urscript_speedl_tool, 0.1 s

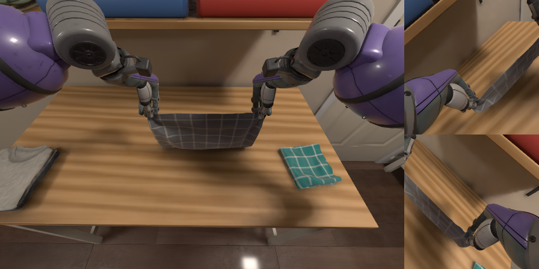R 148 301 308, 3 98 -17, -20 17 96, 0, tips 15 40 124, 23 51 126, 3 46 124, -12 46 121. L -132 301 310, -4 98 -17, -21 -18 -96, 0, tips 15 -45 125, 23 -54 127, 2 -47 125, -13 -47 122. Base. Head 0 52. Camera 1316, 0 78 62, 100 0 0

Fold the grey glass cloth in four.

speedl(in_tool([0.010, -0.040, 0.052, 0.14, -0.01, 0.00]), a=5) # right
rq_move(255) # right
set_thumb([0.000, 0.000, 0.000]) # right
set_index([0.000, 0.000, 0.000]) # right
set_middle([0.000, 0.000, 0.000]) # right
set_ring([0.000, 0.000, 0.000]) # right
speedl(in_tool([0.006, 0.038, 0.048, -0.14, 0.00, 0.00]), a=5) # left
rq_move(255) # left
set_thumb([0.000, 0.000, 0.000]) # left
set_index([0.000, 0.000, 0.000]) # left
set_middle([0.000, 0.000, 0.000]) # left
set_ring([0.000, 0.000, 0.000]) # left
set_base([0.000, 0.000, 0.00])
set_head([0.00, 0.00])
